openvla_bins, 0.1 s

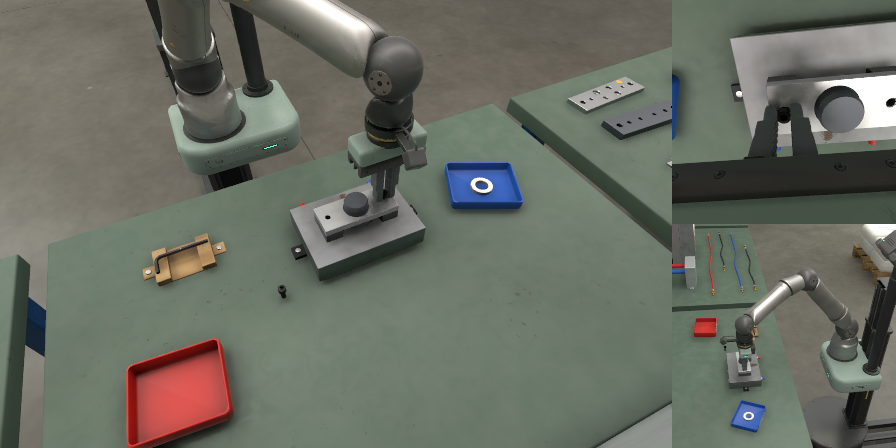R 81 -56 686, 4 63 77, -92 33 -22, 12. Camera 1443, -4 -63 -77

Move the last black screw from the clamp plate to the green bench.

129 126 126 128 128 128 0
